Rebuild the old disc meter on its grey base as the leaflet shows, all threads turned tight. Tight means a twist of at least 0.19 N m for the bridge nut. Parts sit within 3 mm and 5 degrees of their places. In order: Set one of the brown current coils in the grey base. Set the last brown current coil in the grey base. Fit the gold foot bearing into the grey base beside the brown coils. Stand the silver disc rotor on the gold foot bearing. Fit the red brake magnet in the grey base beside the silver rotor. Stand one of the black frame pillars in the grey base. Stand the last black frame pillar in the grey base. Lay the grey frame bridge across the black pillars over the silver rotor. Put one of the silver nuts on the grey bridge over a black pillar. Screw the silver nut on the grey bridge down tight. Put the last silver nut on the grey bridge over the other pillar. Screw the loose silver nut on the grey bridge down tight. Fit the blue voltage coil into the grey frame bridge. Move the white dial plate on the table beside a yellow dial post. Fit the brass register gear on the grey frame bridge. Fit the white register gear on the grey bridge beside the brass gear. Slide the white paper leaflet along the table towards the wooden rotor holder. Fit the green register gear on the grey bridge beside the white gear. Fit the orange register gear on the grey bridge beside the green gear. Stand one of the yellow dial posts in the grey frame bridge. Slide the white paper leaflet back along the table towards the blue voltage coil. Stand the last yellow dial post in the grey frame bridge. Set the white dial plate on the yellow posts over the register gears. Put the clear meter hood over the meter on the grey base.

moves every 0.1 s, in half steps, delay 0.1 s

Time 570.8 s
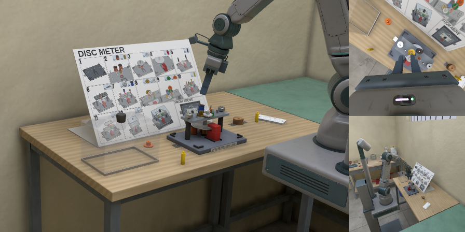C518 R525614661474596506520499598020e601506619

R391476460503526513500
R389484460506526513500
R389488460506526513500
R389490460506526513500
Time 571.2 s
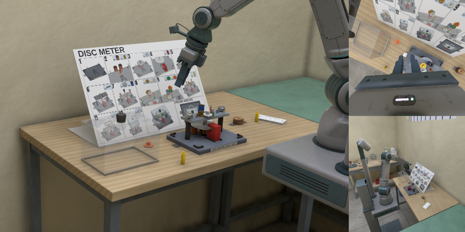C518 R503609653467593514538499593020e590511612

R389494460506526513500
R390496462506526513500
R397494464506522510500
R409494469505516509500
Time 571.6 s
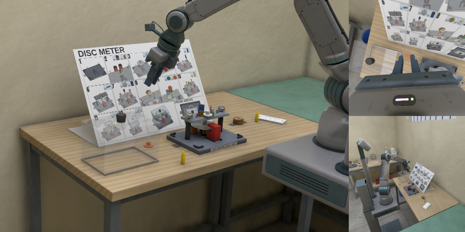C518 R480607645463590524554499584020e575520602

R431492477502510506500
R456492485
R478492492
hold
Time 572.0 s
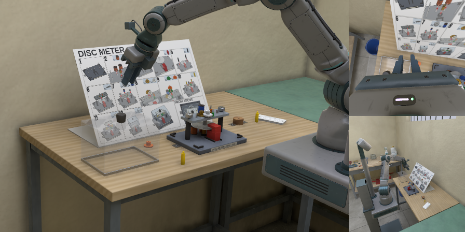C518 R467606641462588528560500580020e569526599

hold
hold
hold
B501500500
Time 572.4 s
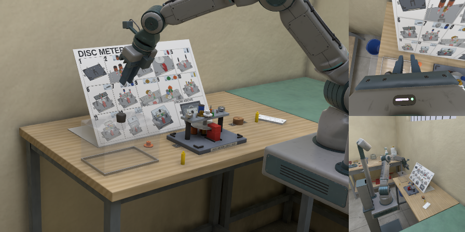C518 R467606641462588528559500580020e569526599

B510500500
B525500500
B540500500
B545500499
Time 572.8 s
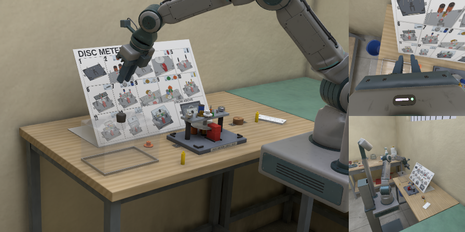C518 R462606647462588528559500581020e563526605

R500502503 B539500499
B524500500
hold
hold
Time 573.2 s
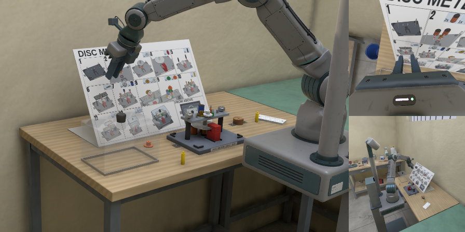C518 R454606657462588528559500580020e556526615

hold
hold
hold
hold
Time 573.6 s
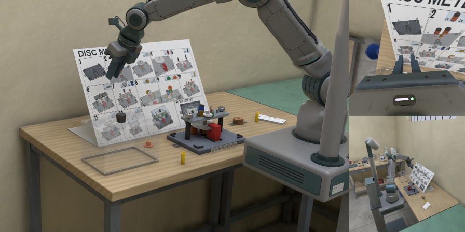C518 R455606656462588528559500580020e556526614

hold
R489502496
R477506491501502502500
R456512485503510503500
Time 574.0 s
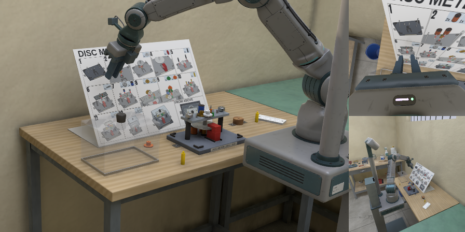C518 R453606655462588529560500580020e555528613

R441516479505516506500
R424520472506520508500
R418522470508522509494
R419522471508522509500
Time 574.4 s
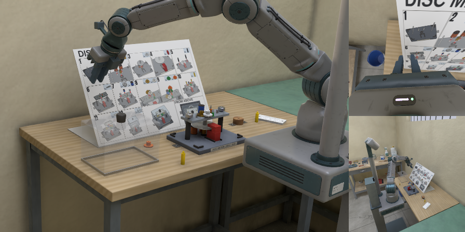C518 R438610650462585537570500571013e544542608

R431518477506520508500
R450512484505512506500
R467508488503504503500
R484504493
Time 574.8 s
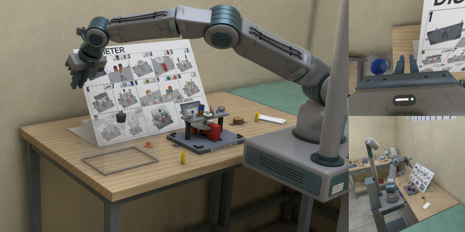C518 R427613646463582544577500564014e535556607

hold
hold
R501498502
hold
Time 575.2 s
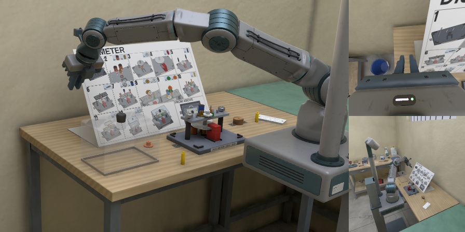C518 R426613646463582544576500564014e534557607

hold
R501498502
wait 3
R495512507
R489524515
R486540524
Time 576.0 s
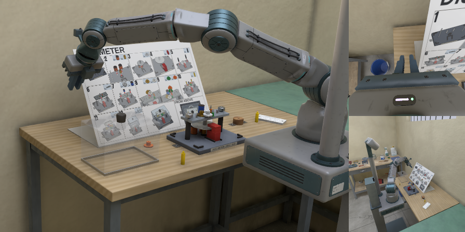C518 R425615647463582544577500564014e533559609

R489546530
R504534533
R517518530
R523502525
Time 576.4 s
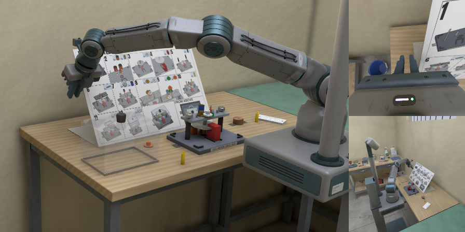C518 R425622653463582544577500564014e532560611

R525500521
R526500522
R534500529
R545498538502502499500
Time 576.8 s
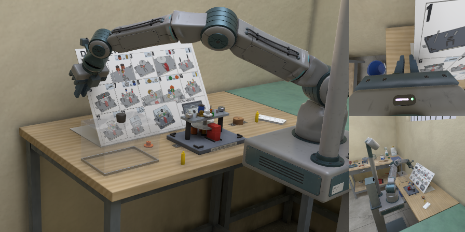C518 R431623658463582543576500565013e535554610

R553498545
R558498548
R561498551
R561500551
